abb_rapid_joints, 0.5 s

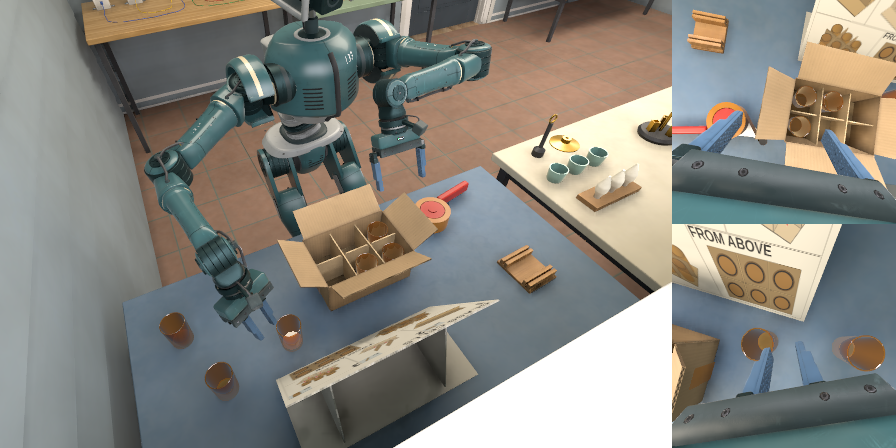R joints 71 62 -68 69 -93 71 -20, 577 -460 133, 34 15 -93, 39 -92 0, 32. L joints 101 17 -88 105 -103 88 80, 462 -9 250, 42 -6 -91, -14 -99 0, 110. Torso joints 347. Base. Camera 998 -525 891, -58 34 -74, 54 84 -2
T_ROB_R: MoveAbsJ [71.4,62.3,-67.7,68.7,-92.8,71.3,-19.6], vmax, fine, tool0;
T_ROB_R: g_MoveTo 32.0;
T_ROB_L: MoveAbsJ [101.1,17.3,-87.8,105.0,-102.9,88.1,80.0], vmax, fine, tool0;
T_ROB_L: g_MoveTo 110.0;
Set_torso [347.3];
Set_base [0.0,0.0,0.0];

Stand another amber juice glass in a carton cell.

T_ROB_R: MoveAbsJ [71.3,62.4,-67.7,68.8,-92.8,71.2,-19.5], vmax, fine, tool0;
Set_base [-0.1,-2.9,1.6];
